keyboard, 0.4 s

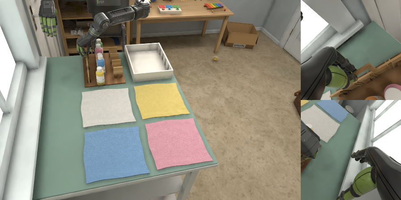R -456 620 1127, 0 100 0, 18 0 -98, 96, tips 15 -12 123, 21 106 124, 4 106 125, -13 107 122, -28 104 102. L -313 762 1127, 1 100 0, 97 0 24, 0, tips 15 -38 125, 22 -52 126, 4 -53 125, -12 -53 121, -28 -49 110. Base. Camera 1682, 5 70 71, 100 -7 0

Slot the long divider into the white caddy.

L> r7 x1
